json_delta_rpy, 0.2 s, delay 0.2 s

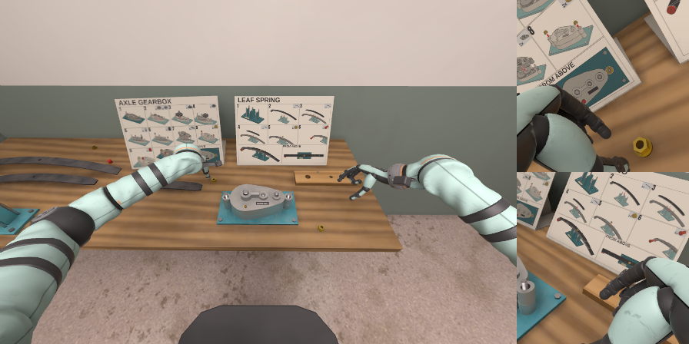R 457 -267 169, -10 55 -83, 98 19 1, 38, tips 13 4 105, 13 74 106, 5 36 62. L 607 200 70, 5 -11 -99, -95 -31 -1, 13, tips 12 -21 105, 13 -58 105, 5 -36 62. Base. Head 0 41. Camera 124 -2 588, 69 0 -73, 0 -100 0

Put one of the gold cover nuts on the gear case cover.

{"right": {"position": {"x": -4.6, "y": 5.3, "z": -10.8}, "rotation": {"roll": -3.3, "pitch": -1.6, "yaw": 11.6}, "grip": 0.28, "thumb": {"thumb_x": 0.0, "thumb_y": -2.3, "thumb_z": 0.1}, "index": {"index_x": 0.0, "index_y": 1.4, "index_z": -0.2}}, "left": {"position": {"x": -38.7, "y": 18.7, "z": 32.7}, "rotation": {"roll": -8.4, "pitch": -2.2, "yaw": -1.8}}}
